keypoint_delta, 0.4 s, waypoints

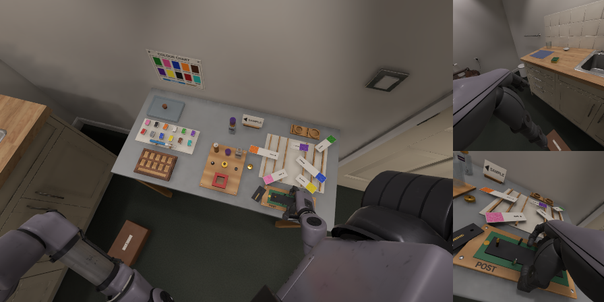R 268 878 112, -20 98 7, 40 2 92, 25, tips 15 19 109, 23 72 110, 5 45 63, -12 43 56, -28 40 51. L -526 552 -87, -38 91 18, 61 10 79, 96, tips 15 12 123, 26 -105 124, 5 -106 125, -16 -106 122, -40 -102 103. Base. Camera 887, 0 93 36, 100 0 0

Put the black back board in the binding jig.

R501499503502500504498500496t500500500i500500500m500498507r500499505l500499505 L500500500 B500500500
